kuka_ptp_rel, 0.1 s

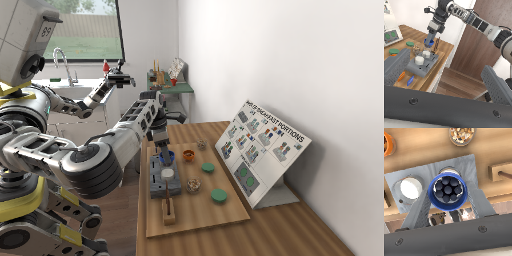R joints 97 59 -86 111 -93 95 69, 444 -267 151, 18 -6 -98, -31 -95 0, 55. L joints 41 41 -3 98 -50 89 -40, 409 183 312, -8 -99 -7, -99 7 8, 110. Torso joints 397. Base. Camera 226 -802 544, 47 77 -44, 86 -51 2

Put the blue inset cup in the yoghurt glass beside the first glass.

R: PTP_REL {A1 -0.53, A2 0.29, A3 -0.20, A4 0.35, A5 -0.46, A6 -0.52, A7 0.08}
R: GRIP(42.1)
